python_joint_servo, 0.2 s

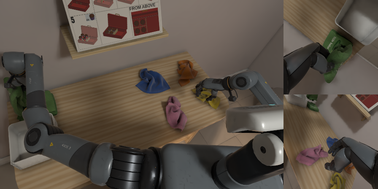R joints 24 58 -20 106 -100 68 155, 506 -154 1003, 0 1 -100, 57 82 1, 35, tips 17 21 123, 26 72 125, 6 72 125, -15 72 121. L joints 23 67 -5 60 52 -79 -96, 492 761 992, 2 79 -62, -31 59 74, 2, tips 18 -42 122, 25 -61 125, 6 -60 124, -13 -54 122. Torso joints 708. Base. Camera -49 231 1757, 58 -7 -81, 1 -100 10
right.servo_j([0.412, 1.012, -0.347, 1.847, -1.750, 1.187, 2.708])
right.gripper.move(0.035)
right.move_thumb(0.017, 0.021, 0.123)
right.move_index(0.026, 0.072, 0.125)
right.move_middle(0.006, 0.072, 0.125)
right.move_ring(-0.015, 0.072, 0.121)
left.servo_j([0.402, 1.176, -0.086, 1.049, 0.914, -1.374, -1.675])
left.gripper.move(0.002)
left.move_thumb(0.018, -0.042, 0.122)
left.move_index(0.025, -0.061, 0.125)
left.move_middle(0.006, -0.060, 0.124)
left.move_ring(-0.013, -0.054, 0.122)
torso.move(0.708)
base.move(0.000, 0.000, 0.000)

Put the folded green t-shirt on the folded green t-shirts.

right.move_index(0.025, 0.072, 0.125)
right.move_middle(0.006, 0.073, 0.125)
right.move_ring(-0.014, 0.072, 0.121)
left.servo_j([0.394, 1.171, -0.115, 1.063, 0.873, -1.362, -1.652])
left.gripper.move(0.000)
left.move_thumb(0.022, -0.071, 0.105)
left.move_index(0.023, -0.038, 0.115)
left.move_middle(0.006, -0.050, 0.120)
left.move_ring(-0.013, -0.053, 0.121)
